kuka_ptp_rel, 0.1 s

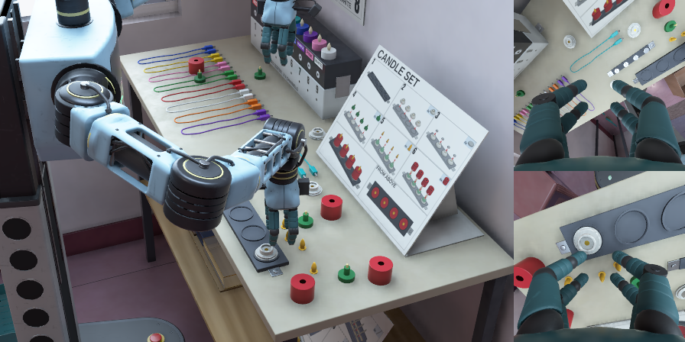R joints 82 56 -97 114 80 -79 -28, 421 -204 52, 0 0 -100, 5 100 0, 34, tips 19 -25 131, 19 25 131, -19 24 131, -19 -25 131. L joints 102 41 -83 97 -79 103 -56, 472 158 270, 0 0 -100, -40 -91 0, 34, tips 19 25 131, 19 -25 131, -19 -25 131, -19 25 131. Torso joints 678. Base. Camera 207 -1400 1015, 11 82 -56, 99 -14 0

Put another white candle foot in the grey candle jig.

R: PTP_REL {A1 0.03, A2 -4.91, A3 0.62, A4 -4.23, A5 0.57, A6 -0.54, A7 0.60}
R: GRIP(33.3)
L: PTP_REL {A1 -0.10, A2 0.06, A3 -0.05, A4 0.17, A5 -0.08, A6 -0.13, A7 0.07}
L: GRIP(33.8)
SET_torso({t1 1.2})
